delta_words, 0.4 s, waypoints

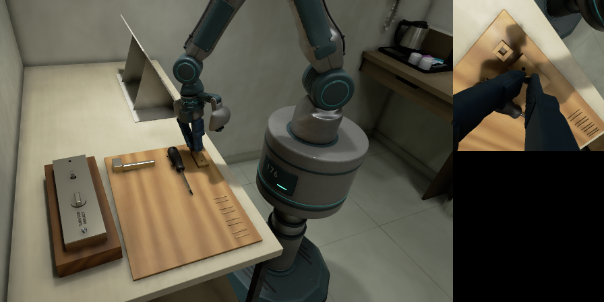R -25 602 826, 16 98 -12, 79 -20 -58, 9. Base. Camera 658, 7 59 80, 99 -11 0

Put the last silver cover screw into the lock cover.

R left 52 up 71 near 22 tipaway 2 cw 16 tipleft 1 close 9 B500500500
